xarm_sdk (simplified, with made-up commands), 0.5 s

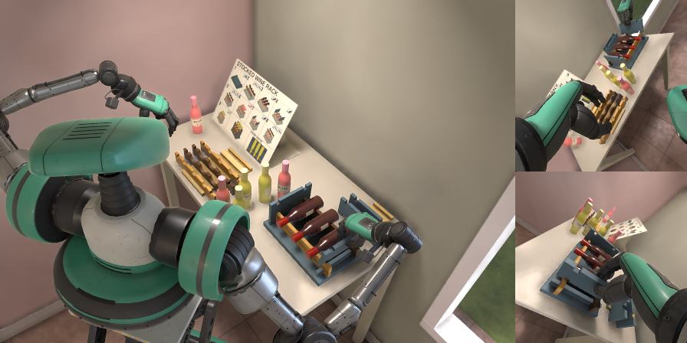R 330 -451 147, 13 18 -98, 56 80 22, 6, tips 16 38 123, 23 59 125, 6 59 124, -10 41 58, -21 38 54. L 394 152 331, 1 1 -100, -41 91 0, 41, tips 15 -19 124, 24 -75 125, 6 -75 125, -10 -40 66, -22 -39 59. Base. Camera -398 -434 1093, 67 23 -70, 33 -94 1
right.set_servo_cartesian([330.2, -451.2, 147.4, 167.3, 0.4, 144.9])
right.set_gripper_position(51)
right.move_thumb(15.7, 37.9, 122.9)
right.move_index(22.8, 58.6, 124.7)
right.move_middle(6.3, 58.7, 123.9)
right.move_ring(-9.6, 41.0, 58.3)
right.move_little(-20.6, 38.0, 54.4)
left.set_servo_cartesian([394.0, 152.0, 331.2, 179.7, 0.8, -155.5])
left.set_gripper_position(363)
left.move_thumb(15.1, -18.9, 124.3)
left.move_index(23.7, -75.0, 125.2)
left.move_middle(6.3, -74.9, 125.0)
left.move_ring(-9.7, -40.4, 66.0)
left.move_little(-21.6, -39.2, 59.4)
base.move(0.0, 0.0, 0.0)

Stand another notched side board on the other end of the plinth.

right.set_servo_cartesian([327.6, -449.0, 140.7, 166.0, 1.6, 144.8])
right.set_gripper_position(0)
right.move_thumb(17.9, 59.1, 114.0)
right.move_index(21.1, 46.9, 119.9)
right.move_middle(5.6, 48.8, 118.9)
right.move_ring(-9.7, 41.3, 57.9)
right.move_little(-20.1, 37.8, 54.5)
left.set_servo_cartesian([393.9, 152.3, 331.1, 179.7, 0.8, -155.5])
left.set_gripper_position(362)
left.move_thumb(15.6, -18.6, 124.0)
left.move_index(23.8, -75.7, 125.2)
left.move_middle(6.3, -75.4, 125.4)
left.move_ring(-9.8, -40.4, 66.1)
left.move_little(-21.4, -39.2, 59.5)
base.move(0.1, 0.0, 0.0)
